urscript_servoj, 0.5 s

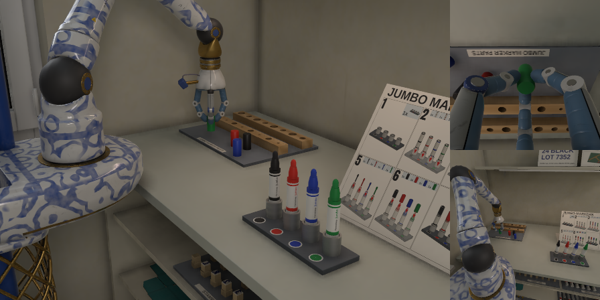R joints -39 37 -32 102 26 49 -63, 512 128 79, 0 1 -100, 53 85 1, 17, tips 0 -15 146, 15 9 146, -15 9 146. Torso joints 490. Base. Camera -291 -1138 522, 53 78 -34, 83 -56 -1
servoj([-0.6890, 0.6489, -0.5625, 1.7742, 0.4594, 0.8528, -1.1006])
rq_move(224)
set_thumb([0.000, -0.015, 0.146])
set_index([0.015, 0.009, 0.146])
set_middle([-0.015, 0.009, 0.146])
set_torso([0.490])
set_base([0.000, 0.000, 0.0000])

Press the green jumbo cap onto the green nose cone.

servoj([-0.5697, 0.4723, -0.6602, 1.9083, 0.3798, 0.8941, -1.2915])
rq_move(251)
set_thumb([0.000, 0.003, 0.137])
set_index([-0.007, -0.004, 0.132])
set_middle([0.008, -0.004, 0.131])
